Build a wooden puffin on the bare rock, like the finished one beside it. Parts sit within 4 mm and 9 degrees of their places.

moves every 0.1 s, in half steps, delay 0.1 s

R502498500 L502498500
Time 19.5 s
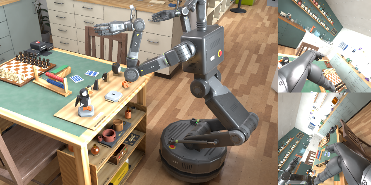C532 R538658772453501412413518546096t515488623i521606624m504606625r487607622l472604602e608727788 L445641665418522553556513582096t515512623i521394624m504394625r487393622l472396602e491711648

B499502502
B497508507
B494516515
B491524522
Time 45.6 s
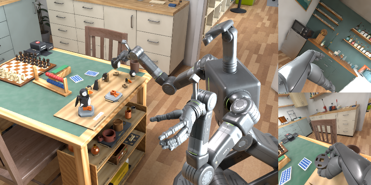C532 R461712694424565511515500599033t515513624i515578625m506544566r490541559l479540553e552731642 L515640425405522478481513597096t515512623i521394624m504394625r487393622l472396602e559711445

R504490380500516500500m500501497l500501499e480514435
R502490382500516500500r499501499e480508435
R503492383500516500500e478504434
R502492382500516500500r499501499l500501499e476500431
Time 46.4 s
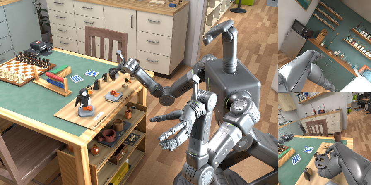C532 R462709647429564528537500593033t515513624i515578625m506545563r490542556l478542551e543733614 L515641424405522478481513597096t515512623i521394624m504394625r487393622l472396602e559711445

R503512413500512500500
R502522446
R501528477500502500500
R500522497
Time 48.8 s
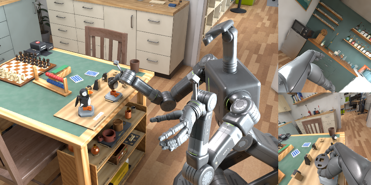C532 R462714629431564534545500590033t515513624i515578625m506545563r490542556l478542551e543733602 L515641424405522478481513597096t515512623i521394624m504394625r487393622l472396602e559711445

R504504502497504500500
R503504500
R503504500498502501500
R501504502
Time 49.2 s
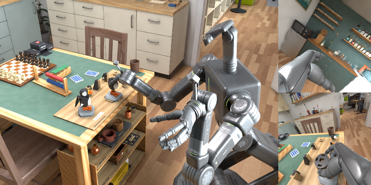C532 R462715629432565535546501589033t515513624i515578625m506545563r490542556l478542551e543733602 L515641424405522478481513597096t515512623i521394624m504394625r487393622l472396602e559711445

hold
R501502502
hold
R501502502
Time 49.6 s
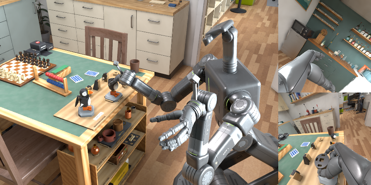C532 R462716629432565535547502588033t515513624i515578625m506545563r490542556l478542551e544734602 L515641424405522478481513597096t515512623i521394624m504394625r487393622l472396602e559711445

R501502502
hold
R504502502
R504506502
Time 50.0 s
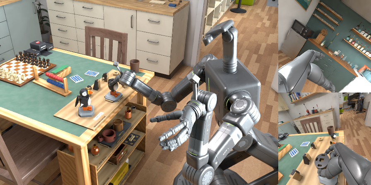C532 R462717629432565535547502588033t515513624i515578625m506545563r490542556l478542551e544734602 L515641424405522478481513597096t515512623i521394624m504394625r487393622l472396602e559711445

R501510502
R501510502
R501508502
hold
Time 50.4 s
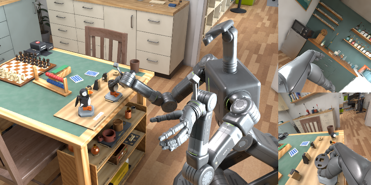C532 R462719629432565535547502588033t515513624i515578625m506545563r490542556l478542551e545735602 L515641424405522478481513597096t515512623i521394624m504394625r487393622l472396602e559711445

hold
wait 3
R501498502499500498500t501510499i501490499
Rt499500500i500499500
Rt500499500i500501500
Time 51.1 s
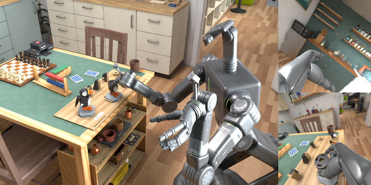C532 R462719629432565534547502588034t515513624i515578625m506545563r490542556l478542551e545735602 L515641424405522478481513597096t515512623i521394624m504394625r487393622l472396602e559711445

Rt500499500i500501500
R503500500501500502500t500498500i500502500
Rt500498500i500502500
Rt500493500i500509500m500499504r500500503l500499503
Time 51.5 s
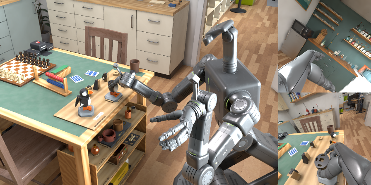C532 R462720629432565535547501588038t515510624i515581625m506545563r490542556l478542551e545735602 L515641424405522478481513597096t515512623i521394624m504394625r487393622l472396602e559711445

Rt500492500i500510500m500499506r500499504
Rt500494500m500500506r501497504l501498506
R502496503m500500506r500499505
R509486498m500500505r500499505l500500503
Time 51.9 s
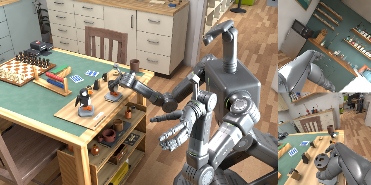C532 R462720629432565535547501588050t515502625i515591625m506544569r490540561l478540556e545735602 L515641424405522478481513597096t515512623i521394624m504394625r487393622l472396602e559711445

R520470493t500501500i500499500m500499505r500500505l500500503
R522458499502492496500t500507500i500493500r500500503
R517452513507482492500t500511500i500489500m500500501e492494526
R500462530512476486500t500504500i500495500e492494543
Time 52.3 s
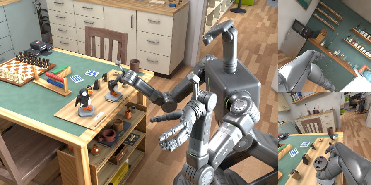C532 R465713628432565533543500590044t515506625i515586625m506543574r490540566l478539559e545735602 L515641424405522478481513597096t515512623i521394624m504394625r487393622l472396602e559711445

R482478543514472485500t500499500
R472490550514468482500t500502500i500498500
R471494551514466482500t500505500i500494500r500500499
R474494549515468484500t500499500i500499500r500499500
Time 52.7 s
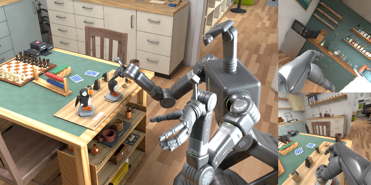C532 R462710636434571525523487596038t515510625i515582625m506544574r490540566l478539560e544734611 L515641424405522478481513597096t515512623i521394624m504394625r487393622l472396602e559711445

R476496548515468484500t500502500i500501500r500500501
R477496547515468484500i500501500r500500501
R478498544514468485500
R479498543514468485500e509490556
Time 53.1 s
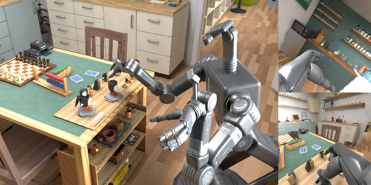C532 R456709646438576519498475597035t515512625i515581625m506544574r490540567l478539560e545733621 L515640424405522478481513597096t515512623i521394624m504394625r487393622l472396602e559711445

R479500543515468484500r500500499e508488558
R481500541515468484500e510486554
R481502539515468484500
R486502538515468484500
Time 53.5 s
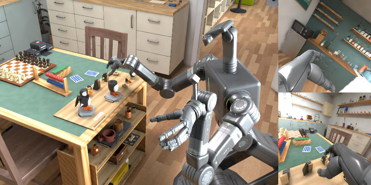C532 R452710654444582513473467590034t515513625i515580625m506544574r490540566l478539560e546730633 L515640424405522478481513597096t515512623i521394624m504394625r487393622l472396602e559711445

R489504538515468484500
R489504538514468485500
R489506538513468483500
R492508536514468482500
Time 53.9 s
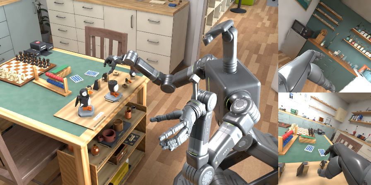C532 R449712662451587510449462577034t515513625i515580625m506544574r490540566l478539560e549727642 L515640424405522478481513597096t515512623i521394624m504394625r487393622l472396602e559711445

R495508536515468484500
R497508537515468484500
R497510537514468485500
R496510535514470485500
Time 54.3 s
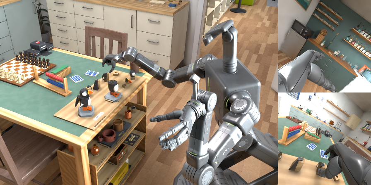C532 R448714669461591509428463559034t515513625i515580625m506544574r490540566l478539560e551722651 L515640425405522478481513597096t515512623i521394624m504394625r487393622l472396602e559711445

R497514532512472486500
R498520524510480490500
R497526512506488495500
R497522502
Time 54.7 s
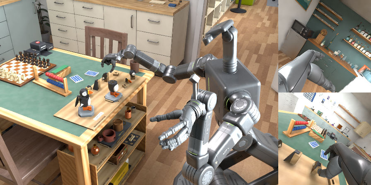C532 R447718675467594511416466543034t515513625i515580625m506544574r490540566l478539560e553718657 L515640425405522478481513597096t515512623i521394624m504394625r487393622l472396602e559711445

R498508501
hold
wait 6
R502496496
hold
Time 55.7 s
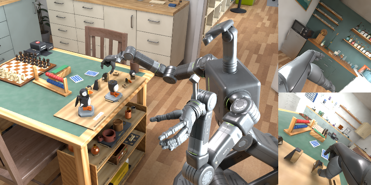C532 R446721676467594511416466542034t515513625i515580625m506544574r490540566l478539560e554719657 L515640425405522478481513597096t515512623i521394624m504394625r487393622l472396602e559711445

hold
hold
R500512500
R496528501
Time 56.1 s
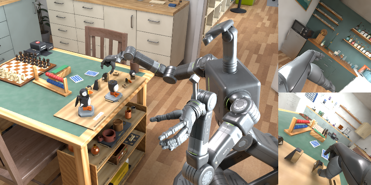C532 R446721675467594511416466542034t515513625i515580625m506544574r490540566l478539560e554719657 L515640425405522478481513597096t515512623i521394624m504394625r487393622l472396602e559711445

R491538502499500498500
R490536503t500502500i500497500
R492530503t500508500i500492500
R496524501t500512500i500488500
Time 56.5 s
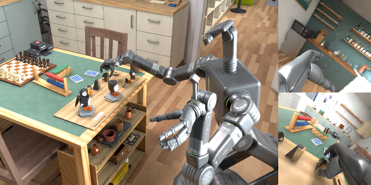C532 R444729676468594510416467542032t515514625i515579625m506544574r490540566l478539560e554720656 L515640425405522478481513597096t515512623i521394624m504394625r487393622l472396602e559711445

R497512500t500511500i500488500
R500506500t500509500i500494500
Rt500504500i500499500
Rt501504498i501493498
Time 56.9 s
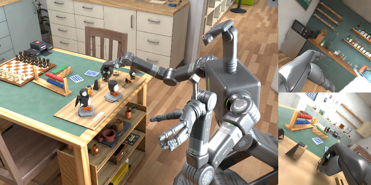C532 R444731676467594510416466542016t515525625i515569626m506544574r490540566l478539560e554721655 L515640425405522478481513597096t515512623i521394624m504394625r487393622l472396602e559711445

Rt501510497i502486496m500500497r500500497l501500497
Rt501516495i502481494
R502494499i502482495m500500497r500500497
R502478499m500500497r500500497l501500498
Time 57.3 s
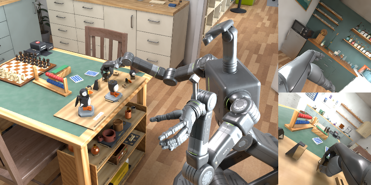C532 R444732676468594510416466542015t515526624i515567625m507544572r490540563l479539557e554721655 L515640425405522478481513597096t515512623i521394624m504394625r487393622l472396602e559711445

R503458498m500500497l501500498
R504432492m500500497r500500497l500500498
R506420481m500500497r500500497l500500498
R509420458
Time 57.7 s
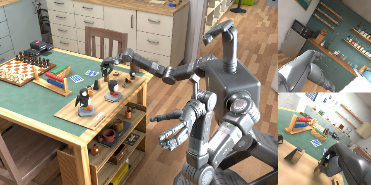C532 R444722675467594510416466542015t515525624i515567625m507544568r490540560l479539555e552719655 L515640425405522478481513597096t515512623i521394624m504394625r487393622l472396602e559711445

R514432435m500500497r500501498l500501498
R519452414
R521466400e486508478
R523478396m500501498r500501499l500501499
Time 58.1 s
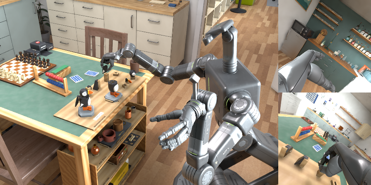C532 R447710661467594510416466542015t515525624i515567625m507544565r490540558l479540552e548717653 L515640425405522478481513597096t515512623i521394624m504394625r487393622l472396602e559711445

R523480396
R523482393499500498500
R521480395r499501499l500501499
R521482397
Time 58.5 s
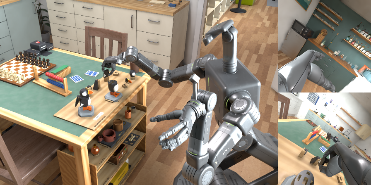C532 R451707639468594510416466542016t515525624i515567625m507545563r490541557l478541552e545720647 L515640424405522478481513597096t515512623i521394624m504394625r487393622l472396602e559711445

R523490403
R522516426
R521540455
R515548484
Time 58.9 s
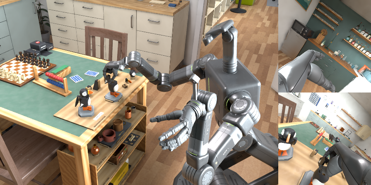C532 R455708622468594510416466542016t515525624i515567625m507545563r490542556l478542551e541722638 L515641424405522478481513597096t515512623i521394624m504394625r487393622l472396602e559711445

R508536501497500500500
R504518505
hold
hold
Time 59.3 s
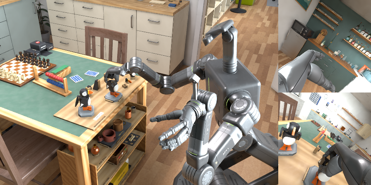C532 R457714621468594509416467543016t515525624i515567625m507545563r490542556l478542551e545727638 L515640424405522478481513597096t515512623i521394624m504394625r487393622l472396602e559711445

R501498502
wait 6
R502498503e500496507
hold
hold
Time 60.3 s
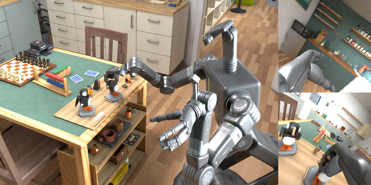C532 R457714621468594509416467543016t515525624i515567625m507545563r490542556l478542551e545726638 L515640424405522478481513597096t515512623i521394624m504394625r487393622l472396602e559711445

hold
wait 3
R503500500502500503500
R502504503506502508500
R502506503507502510500
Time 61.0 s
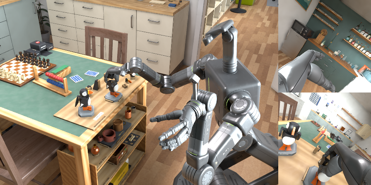C532 R457715621467594510416466542016t515525624i515567625m507545563r490542556l478542551e546726639 L515640424405522478481513597096t515512623i521394624m504394625r487393622l472396602e559711445

R504504502506500508500
R504502502505500506500
R501502502502500503500
hold
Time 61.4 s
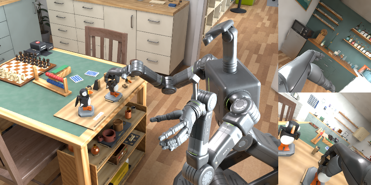C532 R457716622462591514419459541016t515525624i515567625m507545563r490542556l478542551e548728640 L515640424405522478481513597096t515512623i521394624m504394625r487393622l472396602e559711445

R502502499t500516496i503483495r500501499
R503502500
R503502500
hold
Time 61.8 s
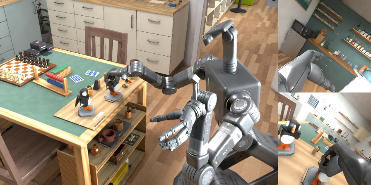C532 R457717622462591514418460541016t514525624i515567625m507545563r490543556l478542551e549729640 L515640424405522478481513597096t515512623i521394624m504394625r487393622l472396602e559711445

R501500502
R501504502
R503508500
R503508500
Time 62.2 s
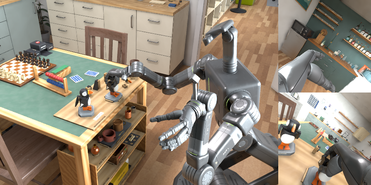C532 R457718622462591514418460541016t514525624i515567625m507545563r490543555l478542551e549729640 L515640424405522478481513597096t515512623i521394624m504394625r487393622l472396602e559711445

R502508499
R500508500
hold
hold
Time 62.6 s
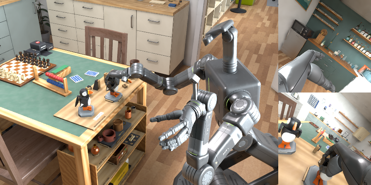C532 R457720622462591514418460541016t514525624i515567625m507545563r490543555l478542551e550730640 L515640424405522478481513597096t515512623i521394624m504394625r487393622l472396602e559711445

hold
hold
Rt502516496
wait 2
Rt501508498i501491498
Rt499500500i500499500
Rt500499500i500501500
